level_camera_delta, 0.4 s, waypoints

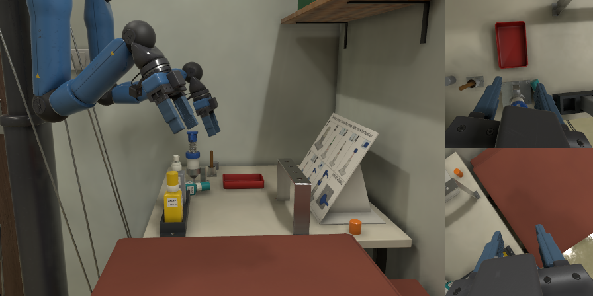R -87 147 904, 46 87 -20, -39 -1 -92, 56. L -32 259 1444, 34 94 -8, -22 -1 -97, 56. Base. Camera 466, 0 22 98, 100 1 0

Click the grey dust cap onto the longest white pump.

R500500500 L498508633501448504500 B500500500
